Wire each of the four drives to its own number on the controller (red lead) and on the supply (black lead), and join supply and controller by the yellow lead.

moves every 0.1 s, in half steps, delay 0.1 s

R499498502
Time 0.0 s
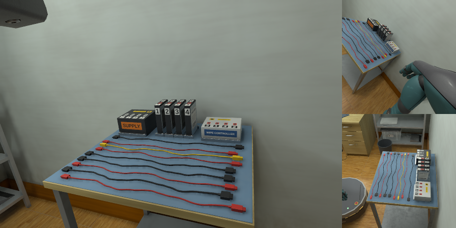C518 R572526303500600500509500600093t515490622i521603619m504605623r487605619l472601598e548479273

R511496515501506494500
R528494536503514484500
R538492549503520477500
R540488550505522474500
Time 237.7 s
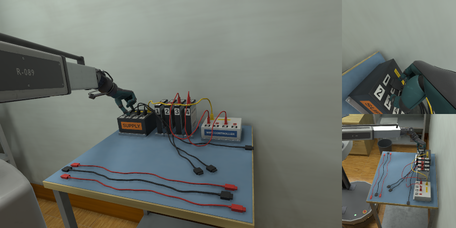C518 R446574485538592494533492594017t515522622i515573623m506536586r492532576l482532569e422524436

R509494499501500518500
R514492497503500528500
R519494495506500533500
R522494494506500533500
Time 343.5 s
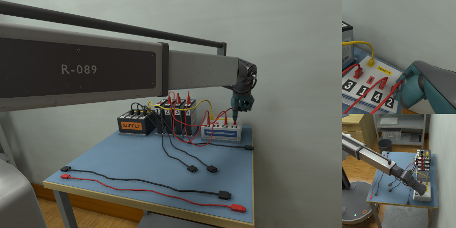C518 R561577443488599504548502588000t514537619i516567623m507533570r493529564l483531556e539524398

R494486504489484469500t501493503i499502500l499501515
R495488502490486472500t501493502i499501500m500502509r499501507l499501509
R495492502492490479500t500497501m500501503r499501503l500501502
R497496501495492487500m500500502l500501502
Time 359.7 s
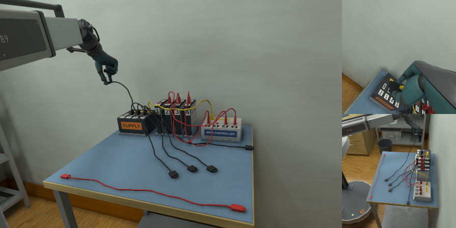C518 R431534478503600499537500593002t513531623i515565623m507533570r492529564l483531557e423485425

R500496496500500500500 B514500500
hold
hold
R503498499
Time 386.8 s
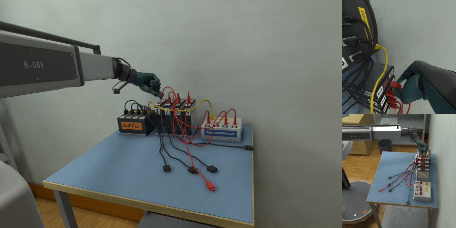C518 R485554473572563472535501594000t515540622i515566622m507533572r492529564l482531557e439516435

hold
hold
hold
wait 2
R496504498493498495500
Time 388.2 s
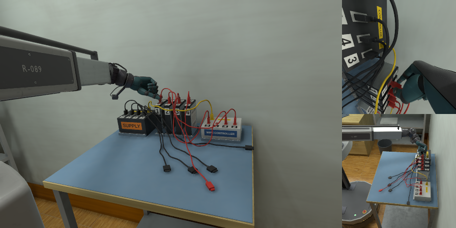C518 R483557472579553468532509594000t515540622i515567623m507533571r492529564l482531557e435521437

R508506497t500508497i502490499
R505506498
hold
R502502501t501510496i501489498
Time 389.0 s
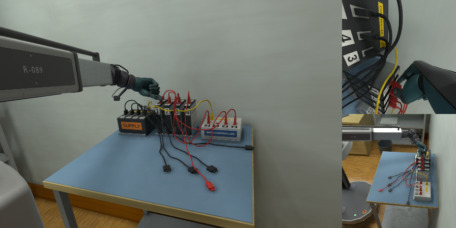C518 R485558472579552469532508594000t513541622i515566623m507533571r492529564l483531557e436523436

R492502499510498487500
R493504501510498487500m500500499
R493502501508498492500
R493502501505498498500
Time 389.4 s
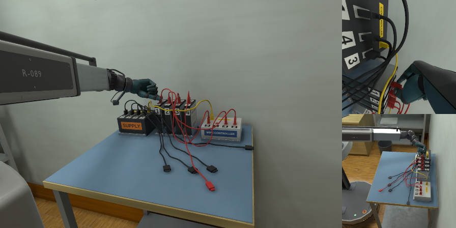C518 R483558472584547474530498595000t513541622i515566623m507533571r492529564l483531557e433527433

R498500499508498512500t504515494i502484497
R503498499511496526500t504513494i502486497
R504496500512494533500t504511496i502488498r500500498
R504496500511494535500t504508497i501492499
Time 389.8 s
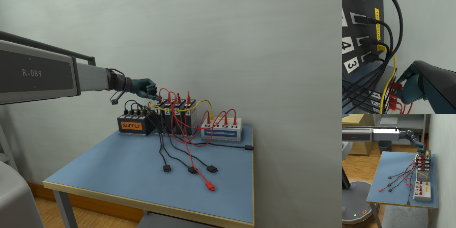C518 R482558472579558480528494596000t513540622i515565623m507533570r492529564l483531557e436522429

R505498498512494533500i501493499r500500499
R507496499512494533500m500500501l501500501
R508496497510496533500t502510496
R507498499510496533500
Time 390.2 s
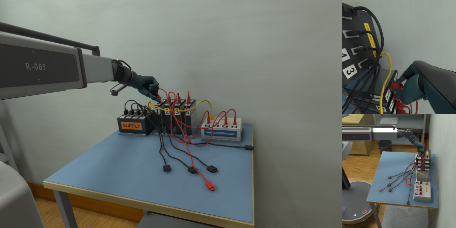C518 R482558472564576488526493596000t515539622i515565623m507533570r492529564l483531557e443517426

R507498499512494533500
R507498499511494535500
R508498497509494534500
R507498499509496530500
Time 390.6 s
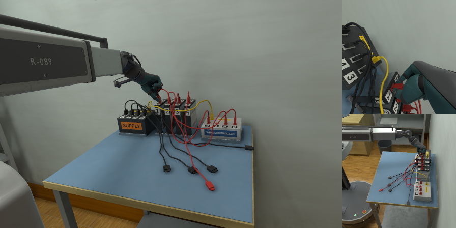C518 R482558472544590497524492597000t515539622i515565623m507533571r492529564l483531557e453511421

R504500500503500512500
R502500501498504495500
R499502502497502492500i501491498
Rt502512496i501489498
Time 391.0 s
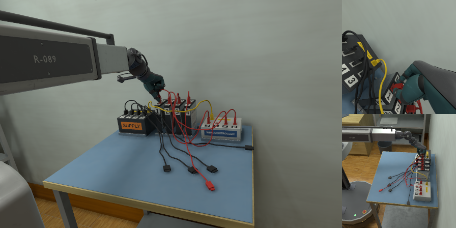C518 R483558472534594499525492597000t514539622i515565623m507533571r492529564l483531557e457510420

Rt502510497i501492499
hold
Rt502511496i501491498
Rt502513495i502489498m500500499
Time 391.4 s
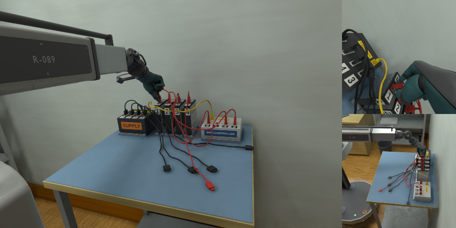C518 R483558472536593499525492597000t514539622i515565623m507533571r492529564l483531557e456510420

R502500501500502500500t502512496i502490498
R502500501497506501500t502510497i501492499
R503500503492510503500
R503502503492510503500m500499500
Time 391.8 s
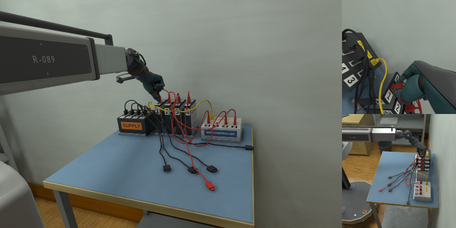C518 R483558472535593497527493596000t514540622i516566623m507533571r492529564l483531557e456510421

R502504501495506502500i501491498
Rt502511496i502490498
R502506501t502513495i502488498
Rt502514494i502486497
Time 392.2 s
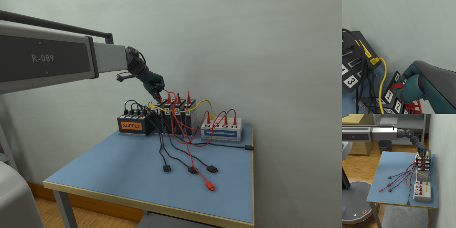C518 R483558472534594492532497595000t514540622i515566623m507533571r492529564l483531557e456509424

Rt502516493i502484496m500500499
Rt503517493i503482496l501500500
Rt503519491i503480495
hold
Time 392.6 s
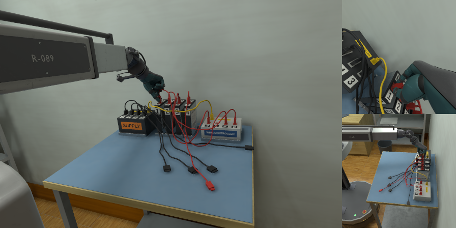C518 R483558472534594492532497595000t514541622i516566623m507533571r492529564l483531557e456509424

hold
hold
R502506501502504501500t504523489i504476493l501500501
R502510501503506499500t506534479i507463485m500500501l501500502
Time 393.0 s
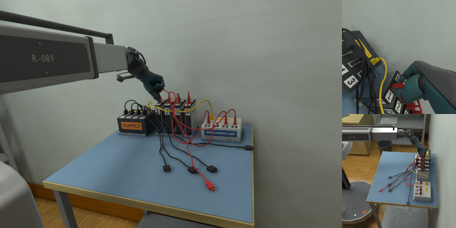C518 R483558472534594492532497595000t514541622i515566623m507533570r492529564l483531557e456509424

R502514501505506498500t508539473i508456479l501500501
R503518499505506498500t508540473m500499500
R503522499505506498500m500500499
R504526502503506499500
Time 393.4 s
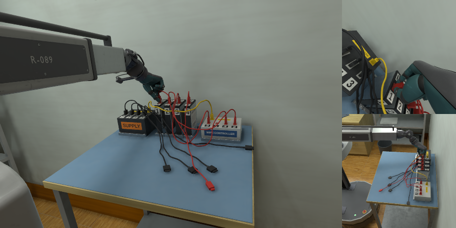C518 R483559472535594494536493593000t513542621i515566623m507533571r492529564l483530557e454511424

R506528501502504501500
R508528501502502501500
R506524501500502500500
hold
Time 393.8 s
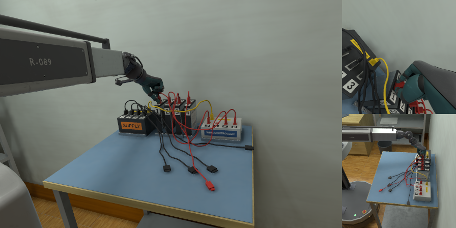C518 R482560472536593496539489592000t511543621i515566623m507533570r492529564l483530557e453513423

hold
R510516502494494504500t511536475l500501500
R510508502489488504500t509526484i506465487m500500503r499500503l500500502
R508508501492490503500t505504497i502485497m500501510r500499506l500500505
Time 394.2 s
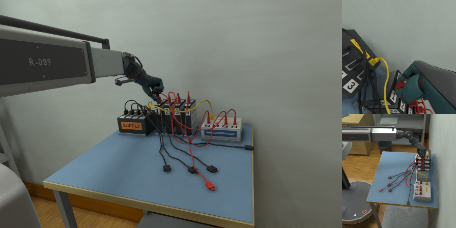C518 R482560472535594494537492593000t512543621i515566623m507533570r492529564l483531557e454512424

Rt503487501i499500500m500502513r499501509l500500510
R504504500497496501500t503485501i500502500m500502509r499502508l500502511
R504498500495496502500t503484502i500503500m499502507r499502507
R506484501497498507500t502486501m499504511r500502506l500502505
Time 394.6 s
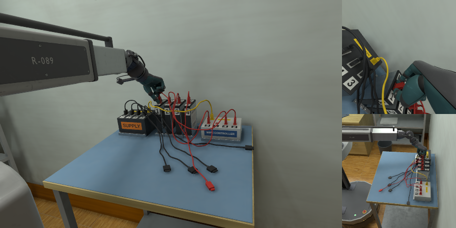C518 R483560472534594492533495594003t514532621i515568623m507534580r491530574l482531566e455511424

R507470503501500513500t501492501m499504511r500503506
R507464503501502518500t499500500m499504508
R509466504501504518500t499504500i499499500m500500499r500500501l500500501
R507480505502502512500i500499500r500499498
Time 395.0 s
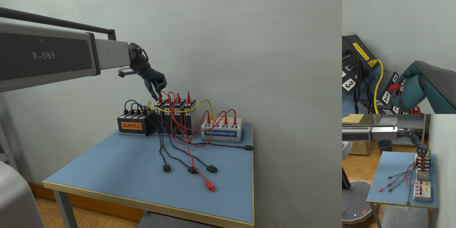C518 R484555473526596492534499594016t516522622i515569623m506538591r491533580l482533570e459505425

R503492503i500499500
R502498501m500499498
hold
hold
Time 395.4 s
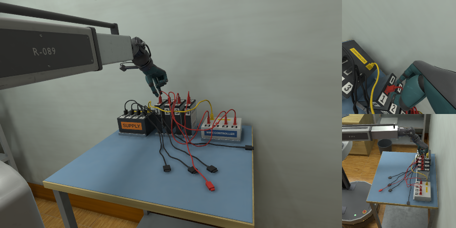C518 R484552473521597492535500594011t515527622i515568623m506537588r491532579l482532570e461502425

R504504500504500511500
R507510499508500521500
R510512498509500524500
R507512499509500525500
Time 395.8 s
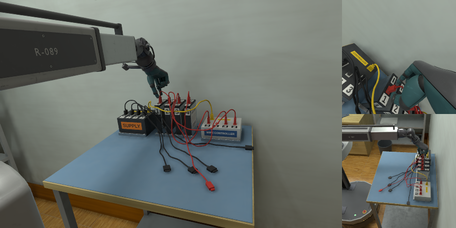C518 R484553473512599496535500594010t515527622i515568623m506537587r491532578l482532570e465503424

R508514497510500528500
R507516499512500529500
R507510499507500520500
hold
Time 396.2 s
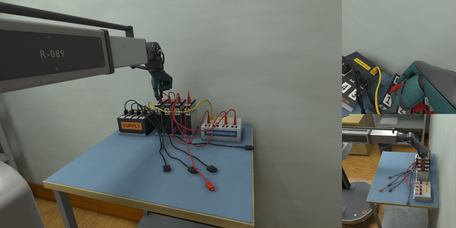C518 R485556473492600504535500594010t515527622i515568623m506536586r491532578l482532570e474505421

hold
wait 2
Rm501500501
R500502500
hold
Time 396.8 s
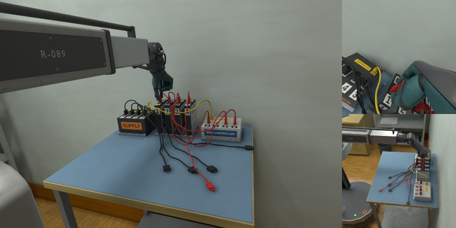C518 R485556473490599504535500594010t515527622i515568623m506536586r491532578l482532570e475506420

R502502501
Rm499501502
hold
hold
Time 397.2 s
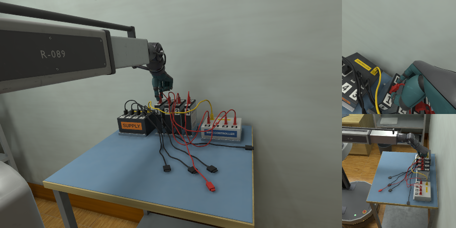C518 R485556473490599504535500594010t515527622i515568623m507536586r491532578l482532570e475506420

Rt500503500i500496499m500500501
Rt500505500i501494499
Ri500496499
Rt500504500i500505501
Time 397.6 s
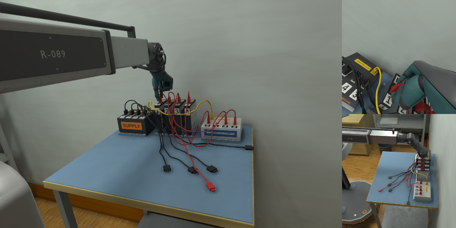C518 R485556473490599504535500594006t515529622i515565622m506536587r491532578l482532570e475506420

Rt500504500
Rt500504500
Rt500504500
Rt500504500
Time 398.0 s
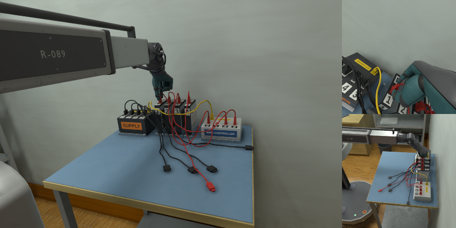C518 R485556473490599504535500594003t515534622i515570623m506536587r491532578l482532570e475506420

Rt500504500
Rt500502499i500494499m500501500
Rt502516493i503478495m500499498r500499497l501500498
Rt505532481i507461485m500498496r500499496l501499496
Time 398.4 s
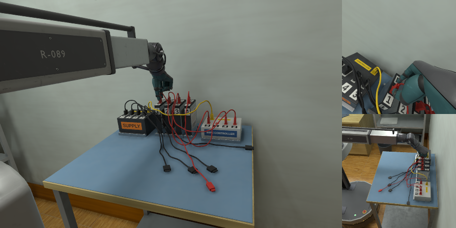C518 R485556473490599504535500594001t515537622i515569623m506536587r491532578l482532570e475506420

Rt508544467i510451472m500498496r500499496l502499496
Rt508544467i510452471m500498496r500499496l502499496
Rm500498496r500499496l502500496
Rm500498496r500499496l501499496
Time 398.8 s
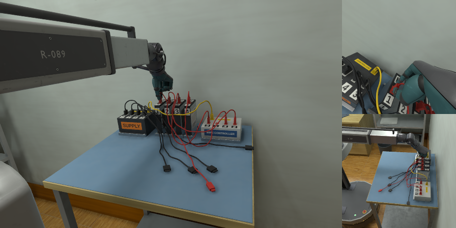C518 R485557473490599503535500594000t515540621i516563622m506534582r492530574l483531565e475506420

R501500503i511451471m500499496r500499496l501499496
Rm501499496r500499496l500499496
R501502503i511451470m501499496r500499496
R502506501m500499496r500499496l500500498
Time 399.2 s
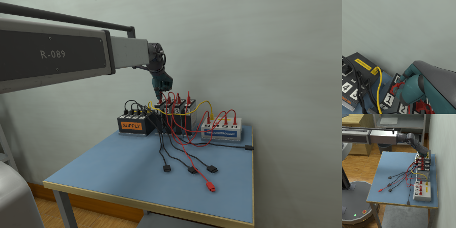C518 R485557473490599503535500594000t515540620i515564622m506534579r492529570l484530560e475506420

R502508501503502499500i511450470m500499496r500500496l500501498
R502514501m500499496r500500496
R501520503m500499496
R503524503m500499496r500500497
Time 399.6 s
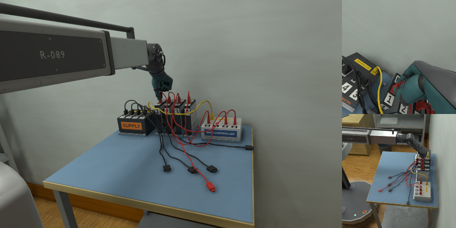C518 R485557473491599505535499593000t515542620i515565623m507533575r492529566l483531557e475507420

R503526503500502500500
R503528503m500500497
R502530505500500500500
R504530506
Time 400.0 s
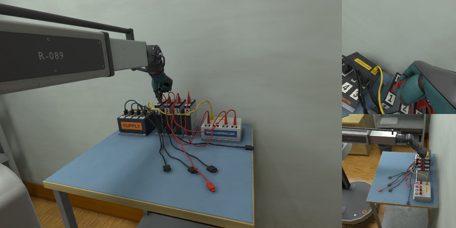C518 R484558472491599506536498593000t516543619i516566623m507532571r492529565l483531557e474509419

hold
hold
R504524506t508540471i511450471
R504516506t506535476i509453475m500500502r500501500l500500502
R504510506496498500500t502516492i504472491m500502505r500501505
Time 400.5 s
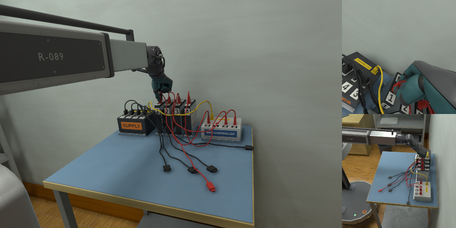C518 R484558472491599506536497593000t516542619i516565623m507533570r492529565l483531557e474509419

R504510506t500493501i501495499m500503513l500500508
R502510505t499487502i497504500m499503514r499502511l500501511
R499502502t497487502i492506500m499503512
R500492500498500499500t497489501i495507500m499503510r499501507
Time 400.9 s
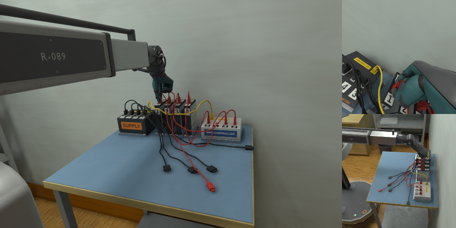C518 R485559473491599504535499594000t517534621i518563622m507535580r492530571l483531563e475508420

R497482501493500486500t499496500i499502500l500501503
R495478502489498474500t500501500m500502505r500500501l500501502
R494478504488498467500l500501502
R497484503488500467500m500500499
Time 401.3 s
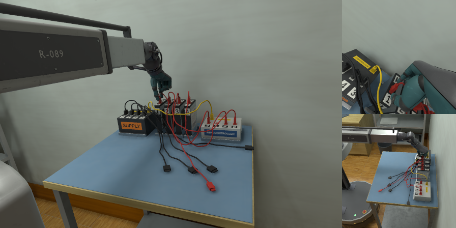C518 R485556473501600500535500594012t515525622i515569623m506537590r491531578l482532569e470505422

R497490501492500479500m500499498
R500494500m500499497l500500501
hold
R502500501m500499498
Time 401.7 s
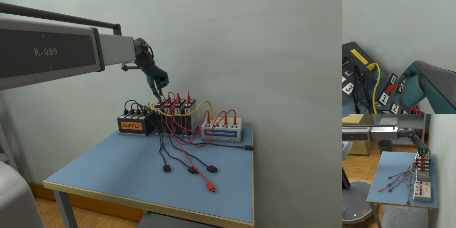C518 R484553473517598494534500594010t515527622i515568623m506537588r491531579l482533570e464503424

hold
hold
R486472507500502500500t500501500i500502500
R470444509499504497500t501500500i500500501
R463440484495508496500t501509497i501493499m500499498r500500498l500500499
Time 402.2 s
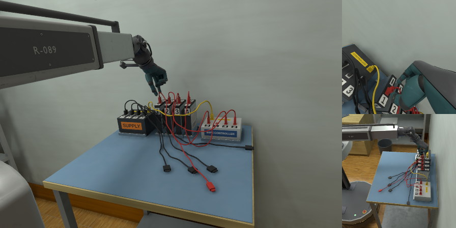C518 R481547474517598494536500593010t515527622i515569623m506536587r491531579l482532570e460497425

R464450452493510495500t500501500i500502500m501500500r500500499l500500501
R474472424492510494500i499500500m500500501l500500501
R484492406492512494500t500506499i501493499m500500499r500500499l501500500
R487502399492512494500t502521492i503477494m500498496r500499496l501499497
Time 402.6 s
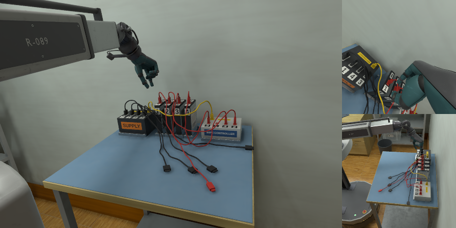C518 R475540461520597488542502591007t515530622i515568623m506536587r491531578l482532570e453491418

R489504399492512494500t500498500i500501500m500501500r500500499l500500501
R496506398490514493500t499491503m500501502r500500501
R504512399489516491500t499487504
R517518405487516490500
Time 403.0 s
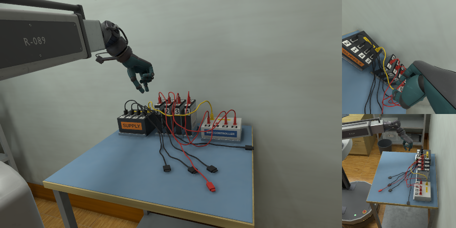C518 R473541436525595479553505585006t515530622i515566622m506537587r491531578l481532570e446493396

R529524406487518490500
R540530411485522489500
R547534416483524488500
R549534421483524488500
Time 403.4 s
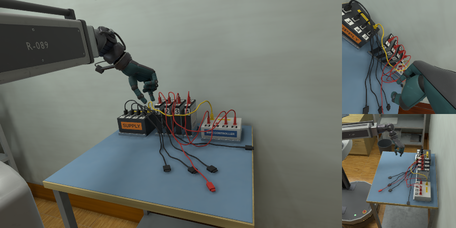C518 R480546418528591468564508577008t515528622i515567623m506537587r491531579l481532571e446497387

R551536422484522487500
R554536430484522487500
R556536439484524487500
R556538439484524487500
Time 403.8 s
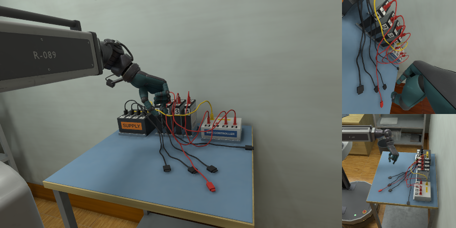C518 R491553401529584453577509563008t515528622i515567623m506537587r491531579l481532571e450504380

R555540437485522489500
R545538445487518490500
R534536456489514491500
R528534460491514492500
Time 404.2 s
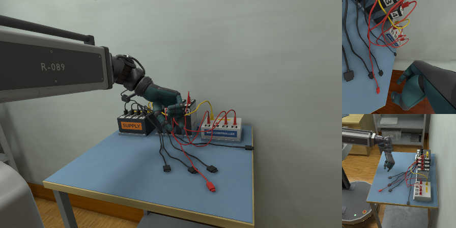C518 R501561388527576441586508550008t515528622i515567623m506537587r491531579l481532571e457513378

R530536461491514492500
R539554460489516491500
R547576461487520490500
R551584476485522489500
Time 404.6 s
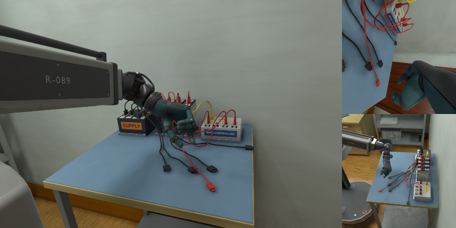C518 R508571378525569432592505539008t515528622i515567623m506537587r491531579l481532571e462523376

R551582492487520490500
R542568498491516492500
R529548499492512492500
R515526500
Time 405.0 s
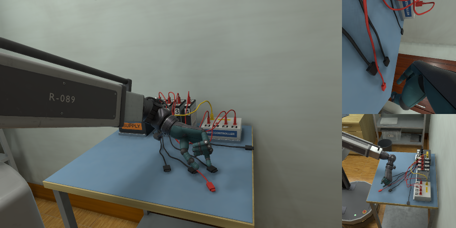C518 R518588375519561423597500524008t515528622i515567623m506537587r491531579l481532571e473545384

R506508501
hold
R502500501
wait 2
R506514487
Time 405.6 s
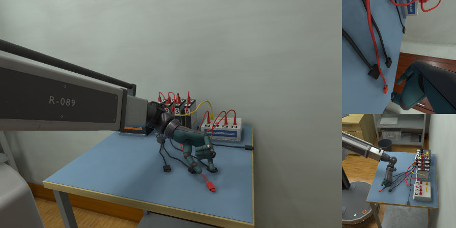C518 R519589375519560423597500524008t515528622i515567623m506537587r491531579l481532571e473546384

R509528473500498500500
R507534473
R505532478500498500500
R505528489
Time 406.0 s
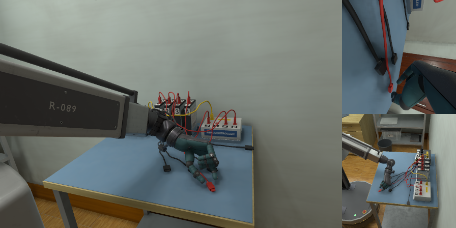C518 R521595370520560423597500525008t515528622i515567623m506537587r491531579l481532571e474551379

R503522497
R502514501
hold
Rt502505499i500498500m500499499r500500499l501500500
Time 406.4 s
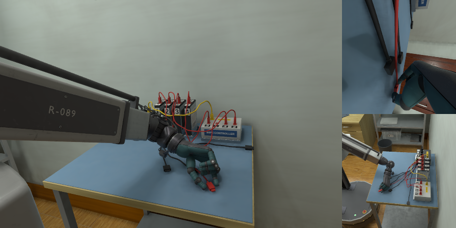C518 R521598369520560423597500525008t513528622i515567623m506537587r491531579l481532571e474553379

Rt503511497i501491498m500498496r500499496l501500497
Rt504518494i503484496l502499496
Rt504516495i503483496m500498496r500499496
R499506502501500503500t502511496m500498496r500499496l502500496
Rm500498496r500499496l502500496
